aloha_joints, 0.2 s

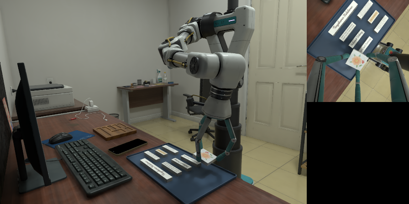R joints 68 -14 -86 48 -119 94 62, 492 181 58, -1 -23 -97, -100 0 1, 64, tips 0 -37 199, 34 19 199, -34 19 200. Torso joints 412. Base. Camera 1015 524 355, -65 -74 -18, -74 67 -5
[1.181, -0.241, -1.495, 0.832, -2.077, 1.646, 1.085, 0.37, 0.000, -0.037, 0.199, 0.034, 0.019, 0.199, -0.034, 0.019, 0.200, 0.412, 0.000, 0.000, 0.000]

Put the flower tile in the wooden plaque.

[1.190, -0.086, -1.484, 1.037, -2.042, 1.669, 1.129, 0.28, 0.000, -0.035, 0.199, 0.029, 0.016, 0.199, -0.029, 0.017, 0.199, 0.412, 0.000, 0.000, 0.000]
